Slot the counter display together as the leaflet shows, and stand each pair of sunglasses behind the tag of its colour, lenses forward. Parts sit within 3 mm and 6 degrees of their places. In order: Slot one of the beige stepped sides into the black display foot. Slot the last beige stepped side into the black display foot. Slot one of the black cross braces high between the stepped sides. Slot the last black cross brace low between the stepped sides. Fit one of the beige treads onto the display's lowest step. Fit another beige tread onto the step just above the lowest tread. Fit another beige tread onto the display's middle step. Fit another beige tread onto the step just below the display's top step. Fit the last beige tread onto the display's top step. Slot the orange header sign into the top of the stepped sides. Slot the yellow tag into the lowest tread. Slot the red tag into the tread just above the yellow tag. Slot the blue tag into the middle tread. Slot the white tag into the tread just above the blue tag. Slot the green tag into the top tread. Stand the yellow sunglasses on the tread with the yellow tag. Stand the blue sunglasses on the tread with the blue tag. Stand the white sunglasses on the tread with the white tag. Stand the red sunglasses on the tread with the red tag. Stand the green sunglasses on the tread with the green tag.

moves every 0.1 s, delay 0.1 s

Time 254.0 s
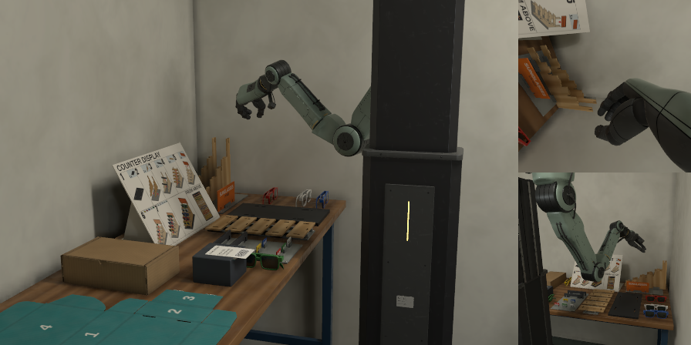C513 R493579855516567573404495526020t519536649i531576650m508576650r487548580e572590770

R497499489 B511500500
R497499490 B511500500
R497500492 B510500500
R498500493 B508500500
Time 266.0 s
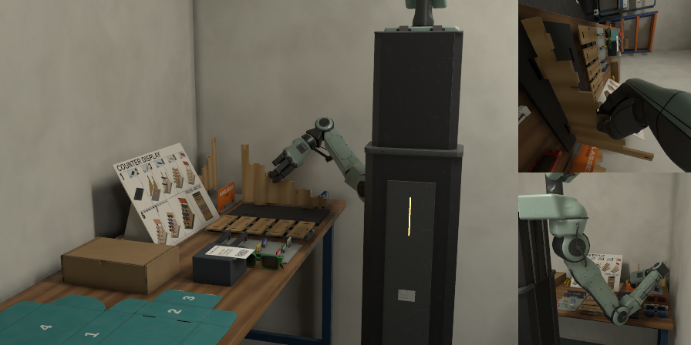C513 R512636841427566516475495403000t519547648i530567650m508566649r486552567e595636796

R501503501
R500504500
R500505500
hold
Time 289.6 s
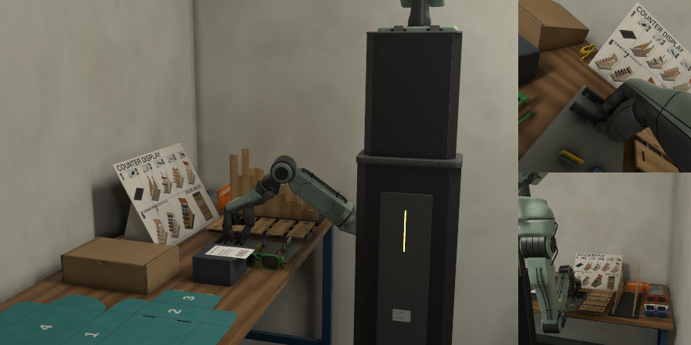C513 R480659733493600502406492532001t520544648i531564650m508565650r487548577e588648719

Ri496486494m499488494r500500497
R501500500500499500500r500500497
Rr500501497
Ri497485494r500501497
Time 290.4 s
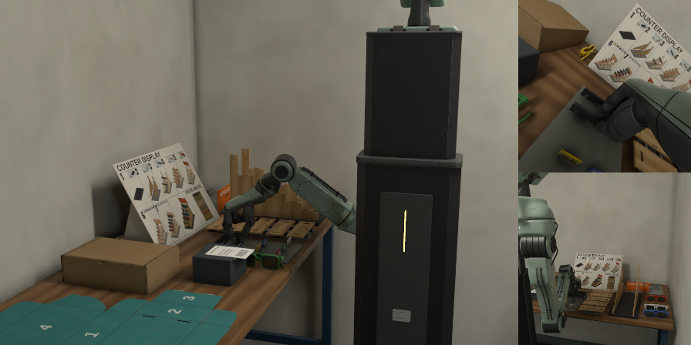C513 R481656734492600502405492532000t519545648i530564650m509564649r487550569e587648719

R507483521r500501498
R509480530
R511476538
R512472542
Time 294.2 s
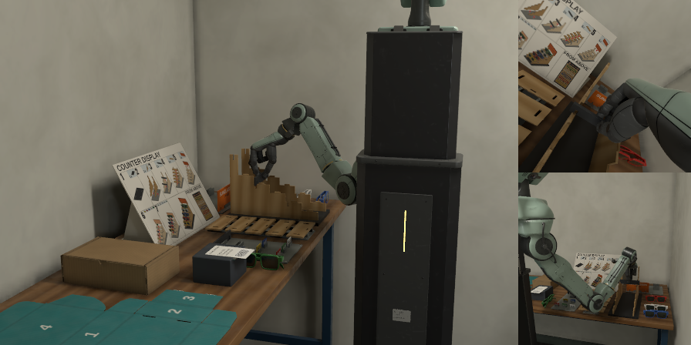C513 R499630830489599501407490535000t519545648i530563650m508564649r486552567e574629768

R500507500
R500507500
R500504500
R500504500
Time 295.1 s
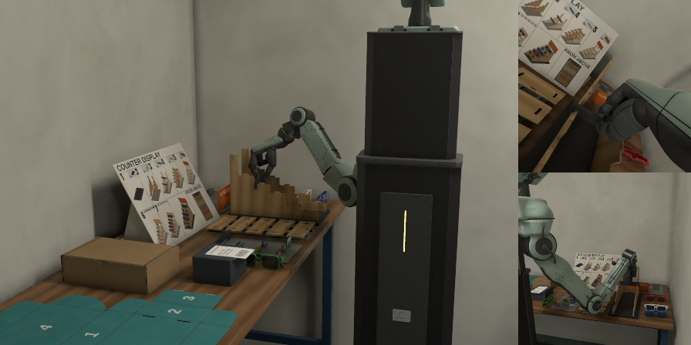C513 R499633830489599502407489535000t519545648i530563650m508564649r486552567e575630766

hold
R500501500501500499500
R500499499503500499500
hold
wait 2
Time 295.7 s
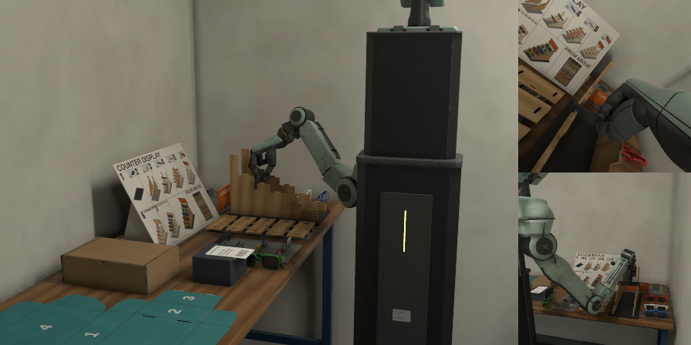C513 R499633830490599504407489535000t519545648i530563650m508565649r486552567e575631766

hold
Rt504522492i497485494m499491496
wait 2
R500500500501500500500
hold
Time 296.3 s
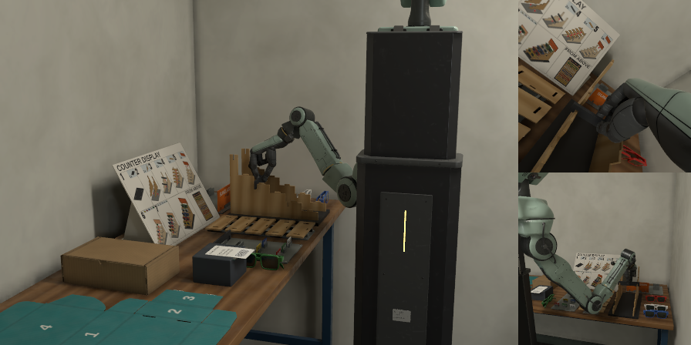C513 R499633830490599504407489535000t519544648i531563650m507564650r486552567e575631766

hold
R501501500499500500500
R501502501498500501500
R501503501498500501500
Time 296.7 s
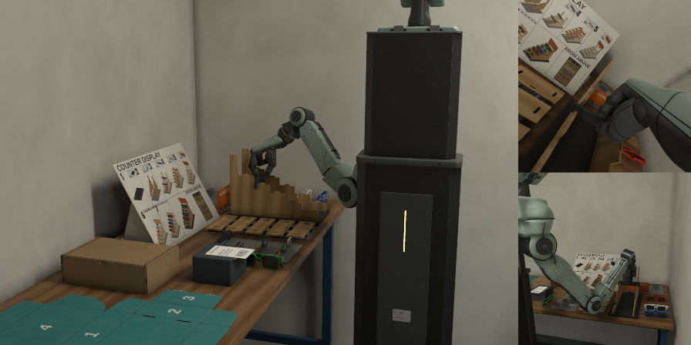C513 R499633830489599504407489535000t519544648i531563650m507564650r486552567e575631766

hold
hold
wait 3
R500501500501500499500
R500499499503500499500
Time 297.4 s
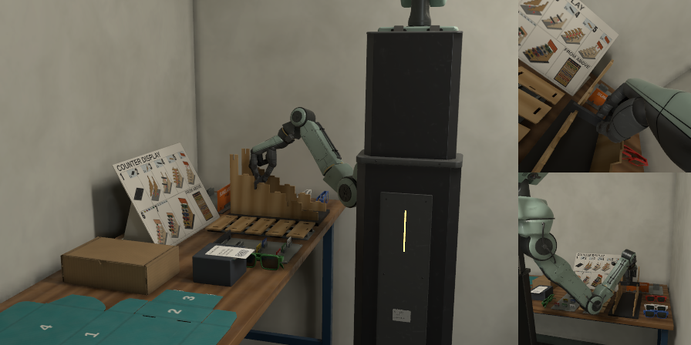C513 R499633830489599503407489535000t519544648i531563650m507564650r486552567e575631766

hold
hold
R500499500
hold
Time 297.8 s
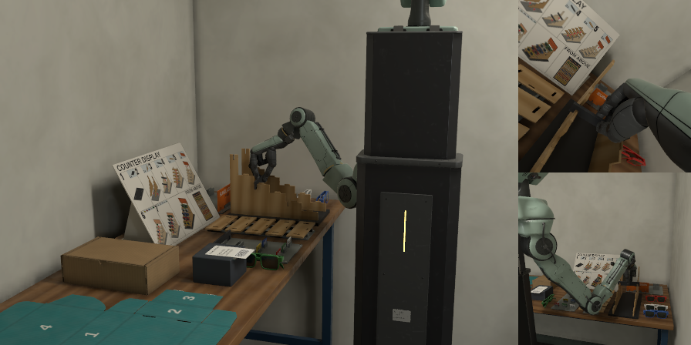C513 R499633830490599506407488535000t520544648i531563650m507564650r486552567e575631765

hold
Rt503523492i496484493m500492496
hold
hold
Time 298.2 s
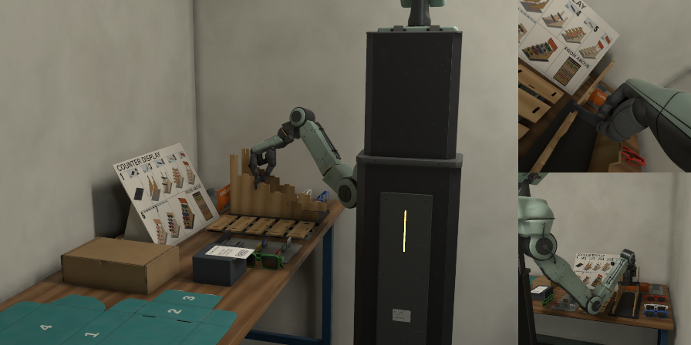C513 R499633830490599506407488535000t520544648i532562650m507564650r486552567e575631765

R500500500500500499500
R500500500499501499500
hold
R501500500499500500500
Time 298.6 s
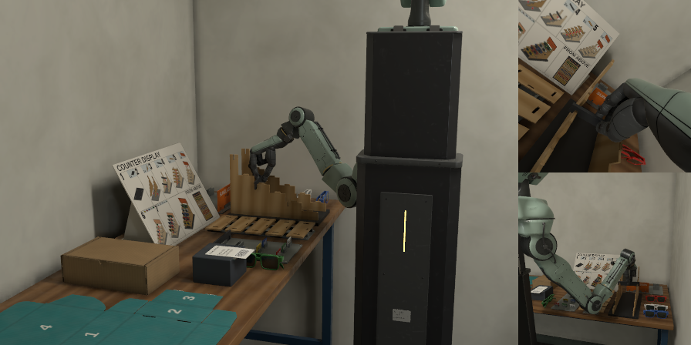C513 R499633830491599505407490536000t520544648i533562650m508564650r486552567e574631765

R501502501498499501500
R501502501497499501500
R501502501
hold
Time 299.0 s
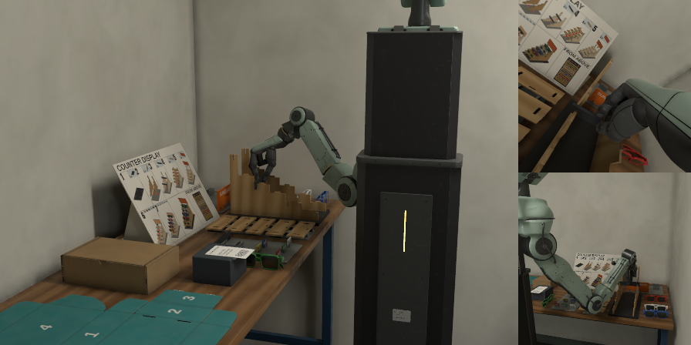C513 R499633830490599502407490536000t520544648i533562650m508564650r486552567e575630766

hold
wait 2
R500501499502500499500
R500499499503500499500
hold
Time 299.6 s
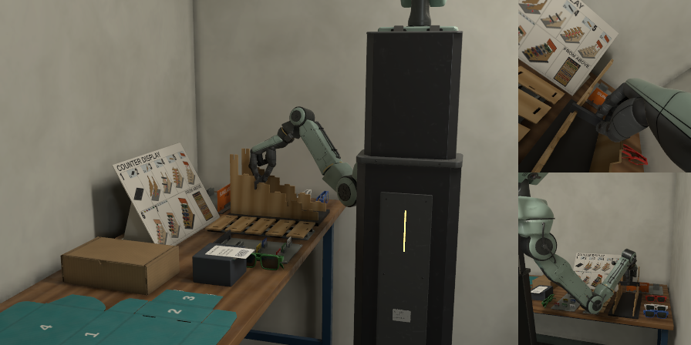C513 R499633830491599504407490536000t520544648i533562650m508564650r486552567e574631766

R500499500501500500500
Rt503523491i494484493
hold
hold
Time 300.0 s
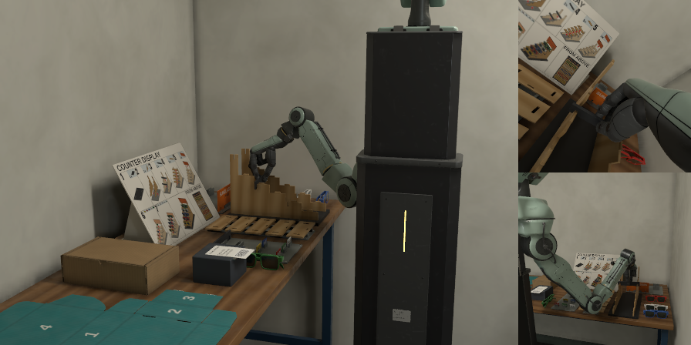C513 R499633830491599505407489536000t520544648i533562650m508564650r486552567e574631765

R500499500500501498500
R500499500500501497500
R500500500499501498500
Ri494483492m500493497
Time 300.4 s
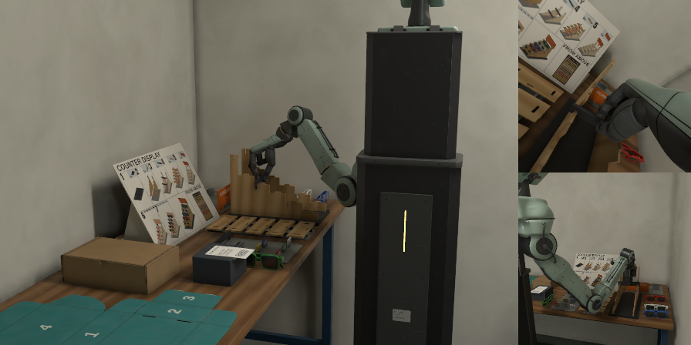C513 R499633830494600505408492537000t520544648i532562650m508565650r486552567e573630766

R501501500498500500500
R501502501497499501500
hold
R501502500
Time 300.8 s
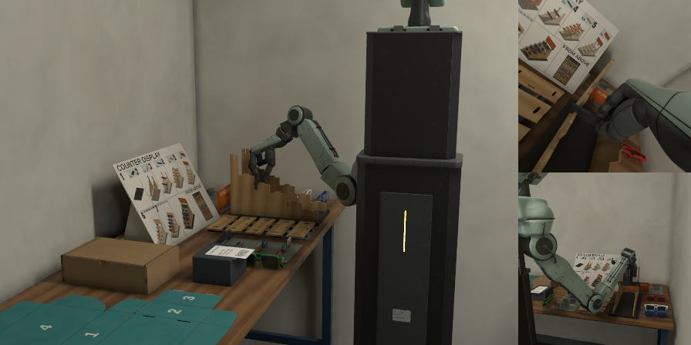C513 R499633831493600502407493537000t520544648i532562650m508565650r486552567e573630767

hold
hold
hold
R501500499502500499500
R501499499504500498500
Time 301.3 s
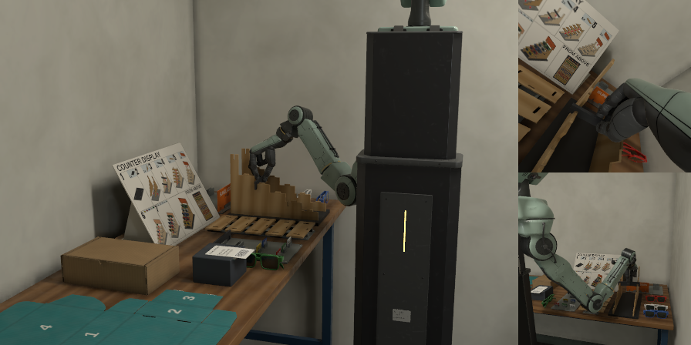C513 R499633831493600503407492537000t520544648i532562650m508565650r486552567e574630767

R500498499503500499500
hold
R501499500
hold
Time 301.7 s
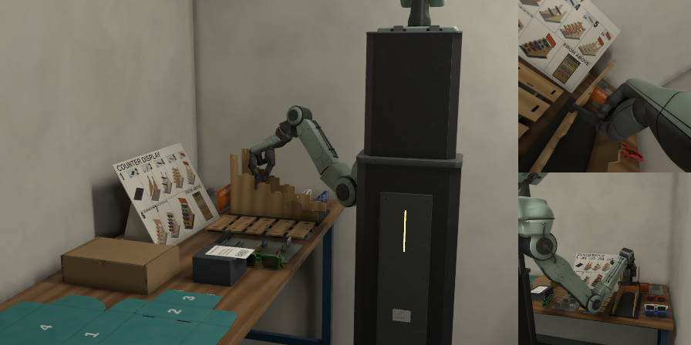C513 R499633830494600506407492537000t520544648i532562650m508565650r486552567e573630766

hold
R501499500500501500500
R500499500501501500500
R500500500500501500500
R500500500499500501500
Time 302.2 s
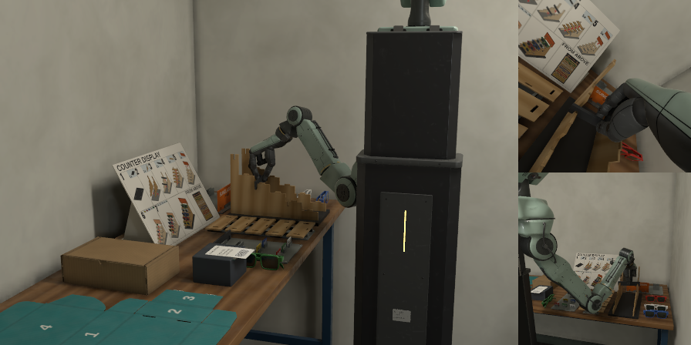C513 R499633831494600507408492538000t520544648i532562650m508565650r486552567e573630765

R501501501498500501500
R501502501497500501500
hold
hold
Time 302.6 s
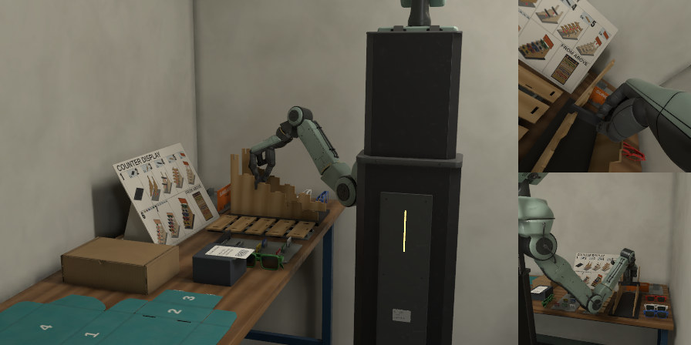C513 R499633831493600504408492539000t520544648i532562650m508565650r486552567e574630766

R500501500499500500500
Rt505523491i494482491
hold
hold
R500499499502500499500
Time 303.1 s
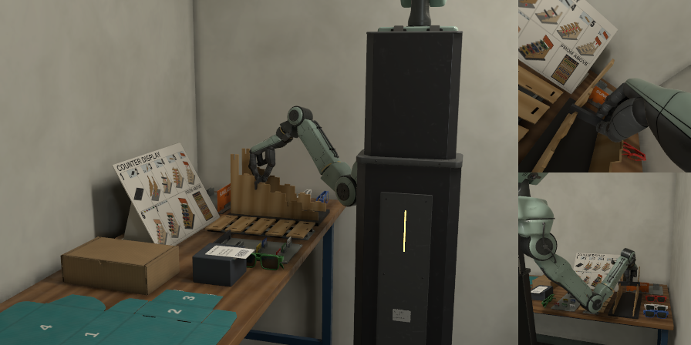C513 R499633831493600503408492539000t520544648i533562650m508565650r486552567e573630766

R500498499504500499500
hold
R501498500501499500500
R501499500
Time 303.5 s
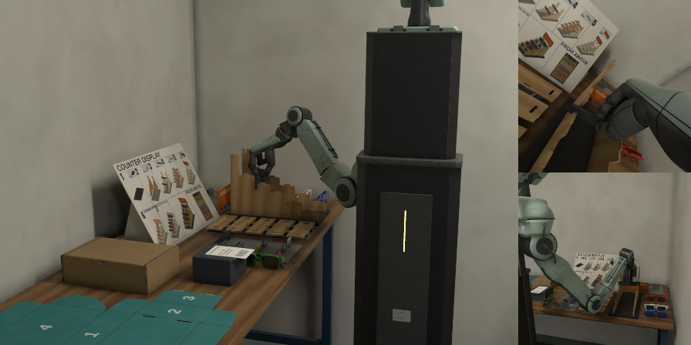C513 R499633831494600507408492539000t520544648i533562650m508565650r486552567e573630765

hold
hold
R501499499500501499500
R501499499500503499500
R501500500
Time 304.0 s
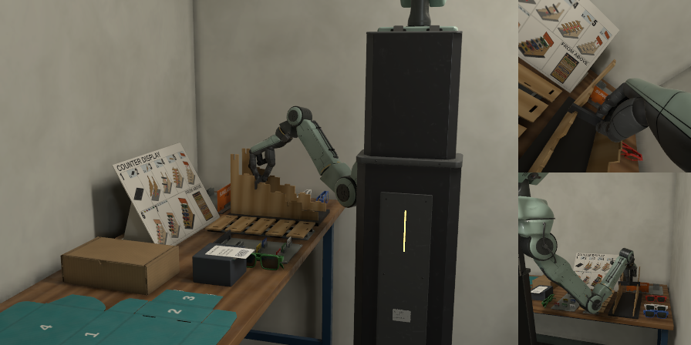C513 R499633831495600507408492540000t520544648i533562650m508565650r486552567e573631765

R502500500499500500500
R502501500498500501500
R501502501497500501500
R501502501
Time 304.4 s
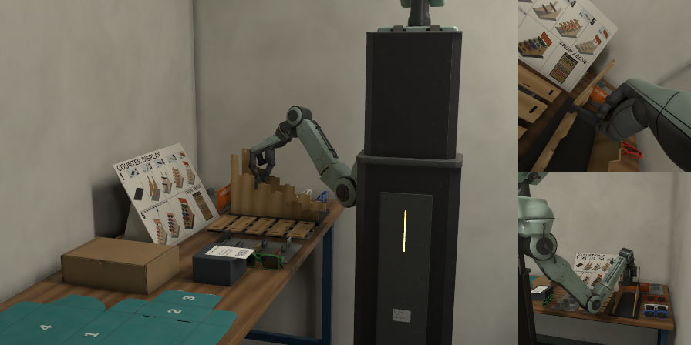C513 R499633831494600505409492541000t520544648i533562650m509565650r486552567e573630766

R501502500
hold
hold
hold
R501500499502500499500
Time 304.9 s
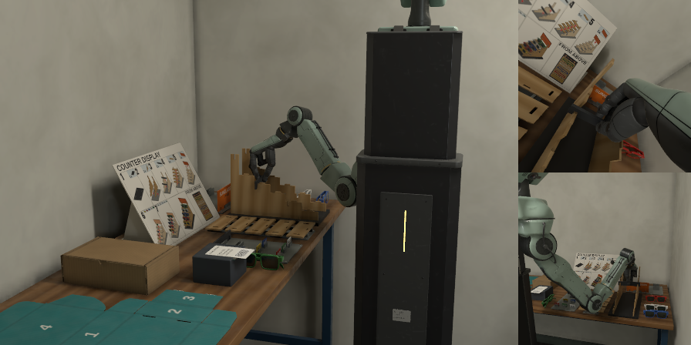C513 R500633831494600504409492541000t520544648i533562650m508565650r486552567e573630766

R500499499503500498500
R500499499502499499500t505524491i493481491
R501499499
hold
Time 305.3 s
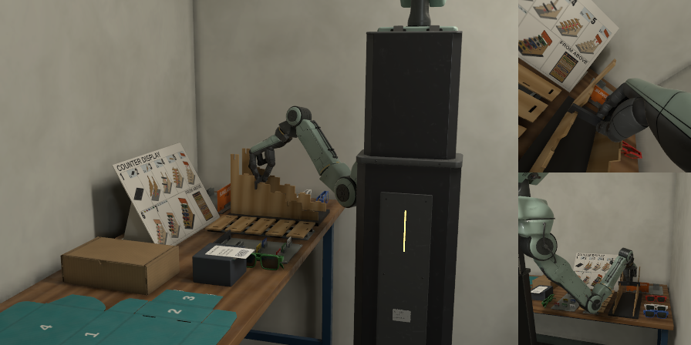C513 R499633831495600507409493540000t520544648i528562650m508565650r486552567e573631765

Ri498483492
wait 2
R500499500500500499500
R499500500
R499500500499500499500
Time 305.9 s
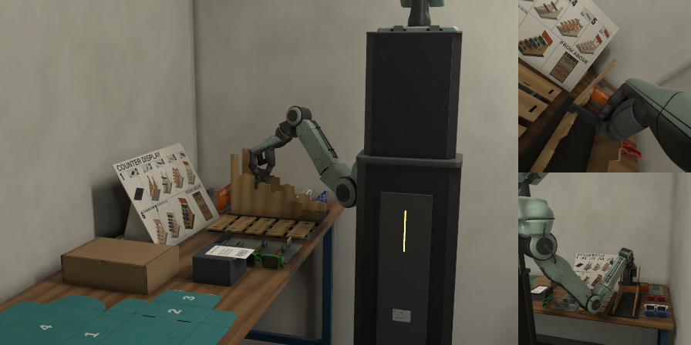C513 R499633831496600507409493540000t520544648i528562650m508565650r486552567e573630765

R499500500
R500501501498500501500
R500502501497500501500
hold
